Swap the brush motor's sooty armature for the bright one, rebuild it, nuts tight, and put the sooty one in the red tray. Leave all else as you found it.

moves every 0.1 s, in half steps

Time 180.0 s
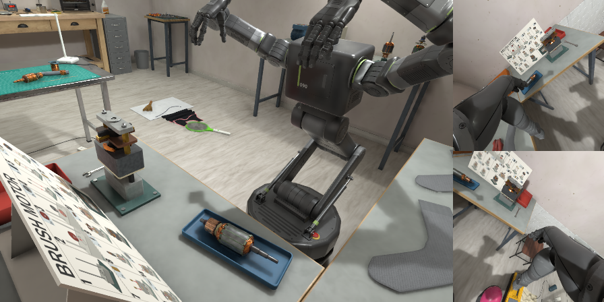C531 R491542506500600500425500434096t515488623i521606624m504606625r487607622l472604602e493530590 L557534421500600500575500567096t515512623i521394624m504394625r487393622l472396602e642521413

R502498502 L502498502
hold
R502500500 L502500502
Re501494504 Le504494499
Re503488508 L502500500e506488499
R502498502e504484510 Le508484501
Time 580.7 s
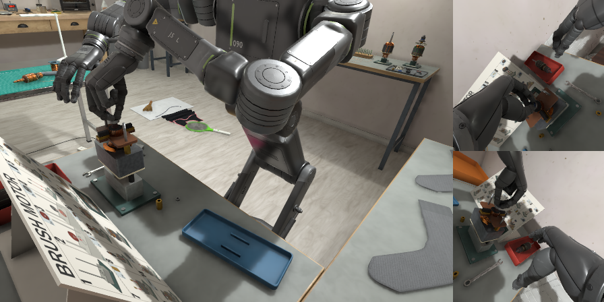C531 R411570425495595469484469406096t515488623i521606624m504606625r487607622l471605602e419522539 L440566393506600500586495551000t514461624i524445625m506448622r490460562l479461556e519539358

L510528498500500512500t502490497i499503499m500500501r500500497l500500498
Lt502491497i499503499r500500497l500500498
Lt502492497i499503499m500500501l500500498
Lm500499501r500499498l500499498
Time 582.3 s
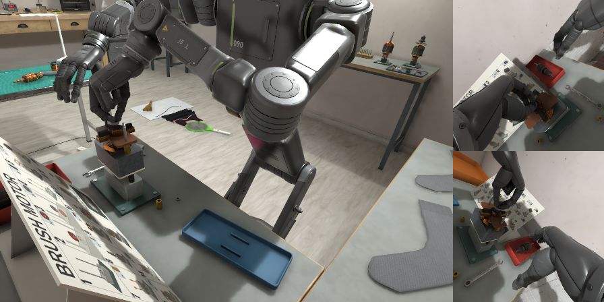C531 R412569425495595469484469406096t515488623i521606624m504606625r487607622l471605602e419522539 L440567393498600499586502551000t514461623i524444624m506448622r490457556l478458551e522541357

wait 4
L506534497
Lt503488496i499505498
hold
Lm500502500
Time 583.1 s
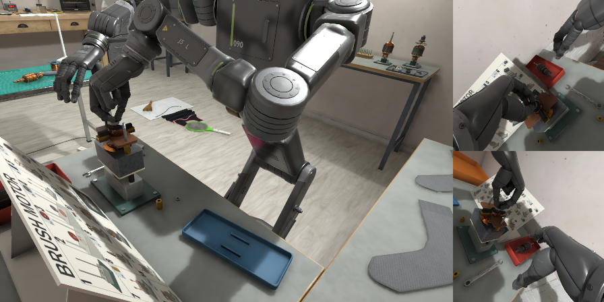C531 R411570425495595469484469406096t515488623i521606624m504606625r487607622l471605602e419522539 L440567393498600499586502551000t514461623i524444624m506447622r490457556l478458551e522541357

Lt503487495
Lt503486495i498506498m500503500
Lt503485495
Li498507498
hold
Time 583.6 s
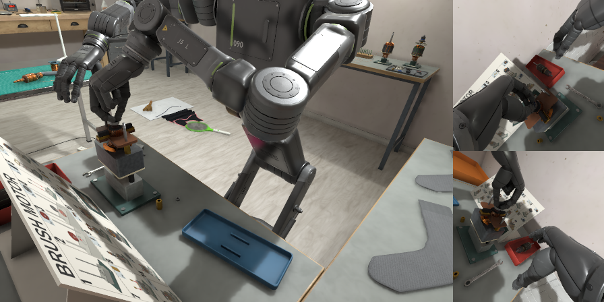C531 R411570425495595469484469406096t515488623i521606624m504606625r487607622l471605602e419522539 L440567393498600499586502551000t514461623i524444624m506447622r490457556l478458551e522541357

hold
Lt503488496i499505498m499502500
L503534495501500492500t502490496m500501500
L501534496503500481500t502491497i499504499
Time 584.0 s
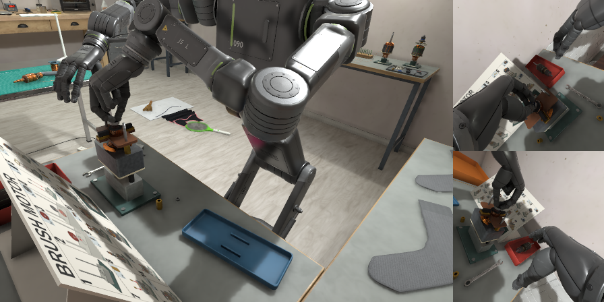C531 R412569425495595469484469406096t515488623i521606624m504606625r487607622l471605602e419522539 L440567393499600499586501550000t514461623i523444624m506448623r490457556l478458551e522541357

L501534496507500479500
L503534495515498490500t503488496i499505499
L509534493515498504500e527524490
L513534494510500515500
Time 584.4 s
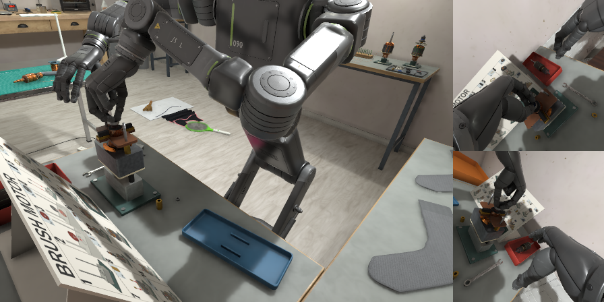C531 R411570425495595469484469406096t515488623i521606624m504606625r487607622l471605602e419522539 L440567393503600506586495551000t513462624i523445624m506448622r490457556l478458551e522541357

L512534498499500518500t503488496
L510534500488498514500i499504499
L505534503479498505500
L503534504477498494500i499505498
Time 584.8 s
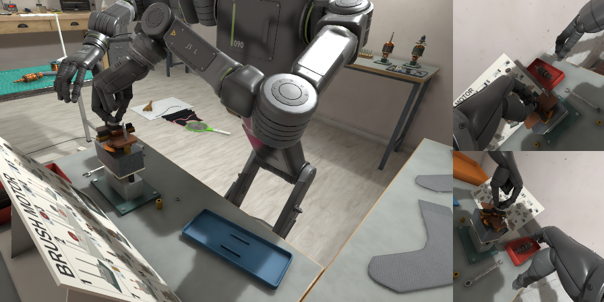C531 R412569425495595469484469406096t515488623i521606624m504606625r487607622l471605602e419522539 L441567393491600499586508551000t514460623i524443625m507446623r490457556l478458551e525543356

L498534500481500483500m499502500
L497534496492500473500
L499534494504498471500
L501534492514498475500t503489496i498507498m500503499
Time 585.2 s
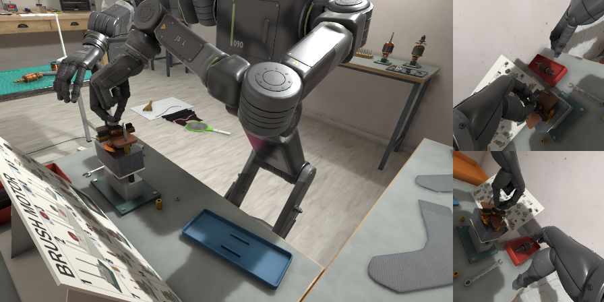C531 R411570425495595469484469406096t515488623i521606624m504606625r487607622l471605602e419522539 L440567393502600492586502551000t513460623i524443625m506447623r490457556l478458551e519539359

L505532491520500485500
L509532493512500502500m500502500
L512532496504500512500
L510532498499500508500
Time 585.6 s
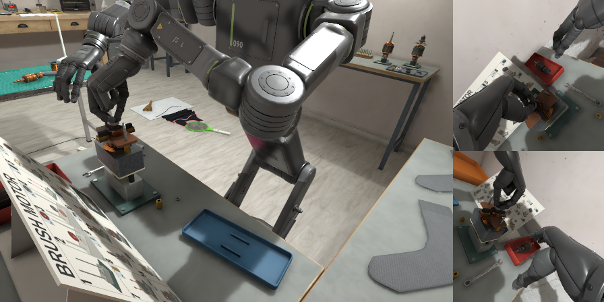C531 R411570425495595469484469406096t515488623i521606624m504606625r487607622l471605602e419522539 L440567393503600500586498551000t513461623i523444625m506448622r490457556l478458551e521541358

hold
hold
Lt503489497i499505498m500501500
hold
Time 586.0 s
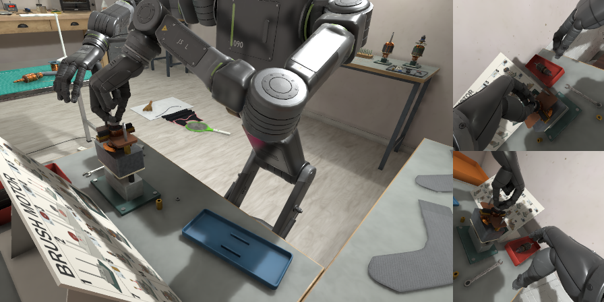C531 R411570425495595469484469406096t515488623i521606624m504606625r487607622l471605602e419522539 L440567393499600499586501551000t513460623i523443625m506448622r490457556l478458551e522542357

hold
L503524495
L503516495t503491497m500500501
L503508495t503492498i499505499
L504500497500500498500t503493498
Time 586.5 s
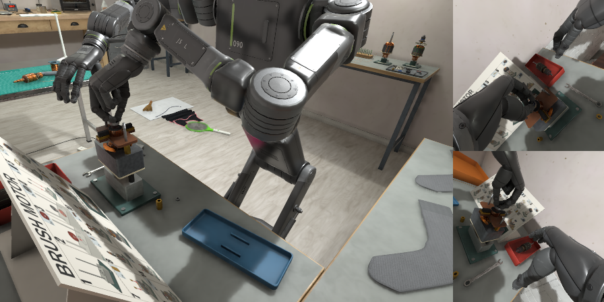C531 R411570425495595469484469406096t515488623i521606624m504606625r487607622l471605602e419522539 L441567393500600500586500551000t513459623i523443625m506448623r490457556l478458551e521541357

L504492497t503494498i499504499m500499501
L504484497t502496499i499503499m500498501
L502478500500506500500t501499500i500502499m501497501r500500501l500500501e497482494
L500476500500514500500t500505501i501499500m501497501r500501502l501501502
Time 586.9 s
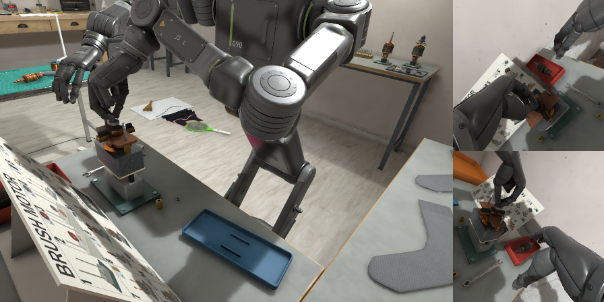C531 R411570425495595470484469406096t515488623i521606624m504606625r487607622l471605602e419522539 L441564392501600499587500550000t515457623i523445625m506446624r490457556l478458551e521540357

L500480500500522500500t500506502r500503510l501503509
L500482498500528502500m500499501
L500484498500530502500l500501506
L500486498500528500500
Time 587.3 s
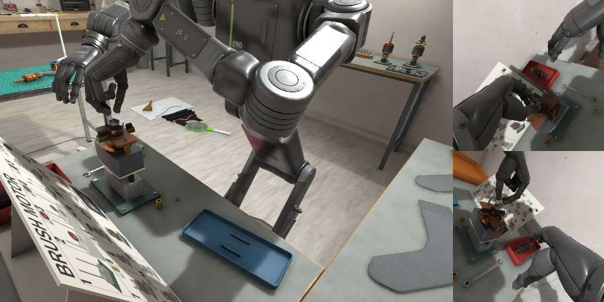C531 R411570425495595470484469406096t515488623i521606624m504606625r487607622l471605602e419522539 L440561392500600499594500534004t515463625i524443625m506444625r490460565l479461559e523538355

L502492500500516500500
L502496500
hold
hold
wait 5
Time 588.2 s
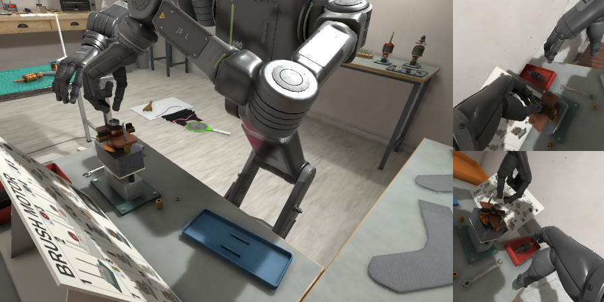C531 R411570425495595470484469406096t515488623i521606624m504606625r487607622l471605602e419522539 L440560392500600499596500527005t515463625i524443625m506444625r490460566l479461560e524537354

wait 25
Ri499500500m500494500r500498500
Ri497500500m500467495r500479501l501492504
Ri496500500m501445473r501448487l504463506
Ri495500500m502448457r502438457l507439486
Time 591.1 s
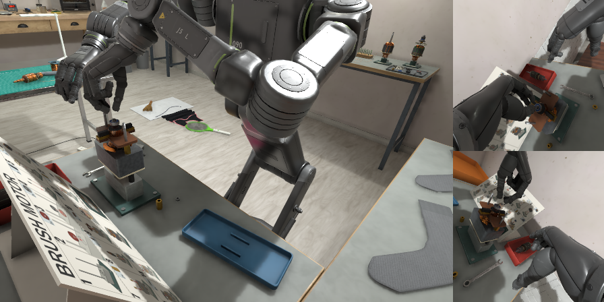C531 R411570425495595470484469406080t515488623i518606624m504560610r488568617l474580609e419522539 L440560392500600499596500527005t515463625i524443625m506444625r490460566l479461560e524537354

Rm502472460r502458447l506446460
Rm501491478r501485460l502473454
Rm501497491l500496472
Rm500500494r501500495l500500490
